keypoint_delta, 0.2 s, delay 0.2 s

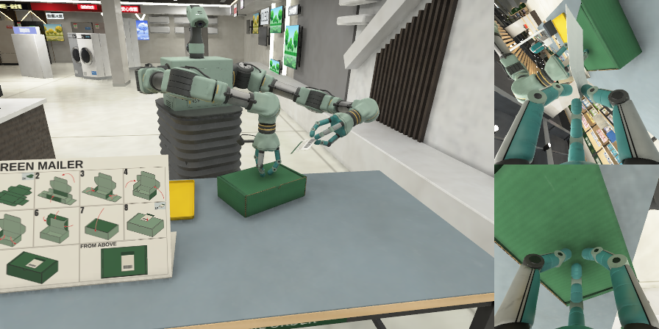R 71 459 1031, -1 100 1, 42 0 91, 20, tips 0 -18 147, 16 9 147, -15 9 146. L 257 346 1085, -86 35 -37, 32 94 12, 17, tips 0 16 146, 14 -8 146, -14 -9 146. Base. Camera 553, 1 39 92, 100 -2 0

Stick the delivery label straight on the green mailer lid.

R508488488499501494503501502t500500500i499500500m500500500 L500499500502505502499497501t500500500i500500500m500500500 B500500500
